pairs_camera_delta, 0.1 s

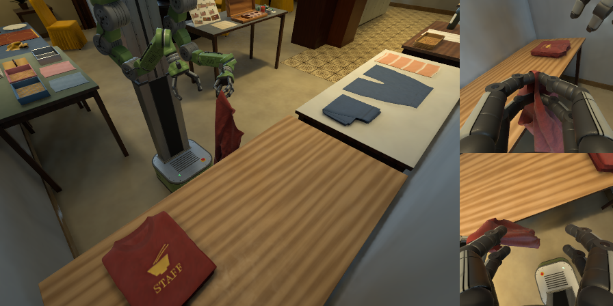R -192 -286 1054, 39 86 32, -87 46 -17, 88, tips 19 -52 146, 18 52 146, -18 52 147, -18 -52 146. L -36 -303 1146, -11 88 -47, -94 6 34, 0, tips 18 8 144, 18 -7 143, -18 -7 144, -18 8 144. Base. Camera 1694, -2 -70 -71

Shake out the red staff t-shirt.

R: position x=+0 y=+0 z=+0 grip=-1 thumb thumb_x=+0 thumb_y=+0 thumb_z=+0 index index_x=+0 index_y=+0 index_z=+0 middle middle_x=+0 middle_y=+0 middle_z=+0 ring ring_x=+0 ring_y=+0 ring_z=+0 | L: position x=+0 y=+0 z=+0 rotation rx=+0.0 ry=+0.1 rz=-0.1 thumb thumb_x=+0 thumb_y=-25 thumb_z=-16 index index_x=+0 index_y=+37 index_z=-27 middle middle_x=+0 middle_y=+38 middle_z=-27 ring ring_x=+0 ring_y=-38 ring_z=-27 | base forward=+0 left=+0 turn_left=+0.0
